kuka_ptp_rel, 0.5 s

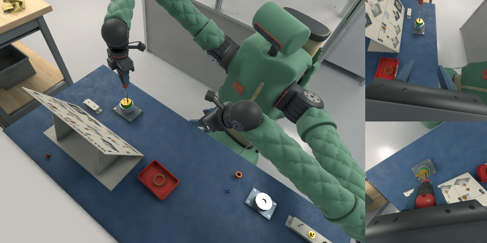R joints -30 126 49 115 123 -89 52, 627 -316 233, 0 0 -100, 7 100 0, 32. L joints 105 49 -72 125 -58 66 -8, 547 30 271, 1 -66 -75, -100 -1 0, 58. Torso joints 454. Base. Camera 936 283 900, -43 -36 -82, -73 68 8

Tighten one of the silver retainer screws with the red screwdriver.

R: PTP_REL {A1 -6.10, A2 -2.73, A3 8.11, A4 0.08, A5 -2.45, A6 -4.00, A7 -56.10}
R: GRIP(0.0)
